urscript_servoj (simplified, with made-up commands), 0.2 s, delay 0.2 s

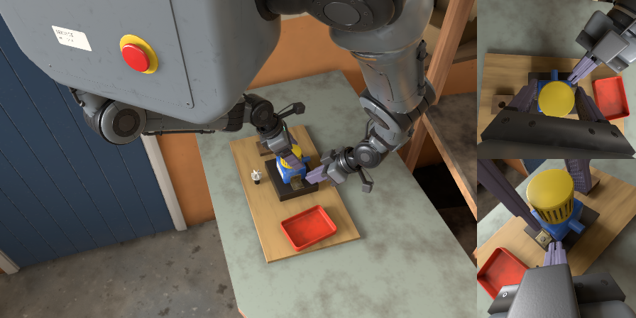R joints 28 14 -63 22 -50 19 -19, 347 -125 66, -7 67 -74, 100 5 -5, 2. L joints -6 -9 -23 68 -8 -43 149, 362 -64 124, 25 -40 -88, -84 -54 0, 73. Torso joints 770. Base. Camera -368 -335 998, 56 35 -75, 44 -89 -9
right: servoj([0.4893, 0.2387, -1.1050, 0.3895, -0.8692, 0.3262, -0.3322])
right: rq_move(249)
left: servoj([-0.1070, -0.1642, -0.3965, 1.1816, -0.1410, -0.7427, 2.5988])
left: rq_move(57)
set_torso([0.770])
set_base([0.000, 0.000, 0.0000])

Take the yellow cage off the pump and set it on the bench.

right: servoj([0.5392, 0.1603, -1.3096, 0.2422, -0.7851, 0.5004, -0.2349])
right: rq_move(238)
left: servoj([-0.1063, -0.1632, -0.3951, 1.1825, -0.1423, -0.7447, 2.5990])
set_base([0.000, 0.000, -0.0004])
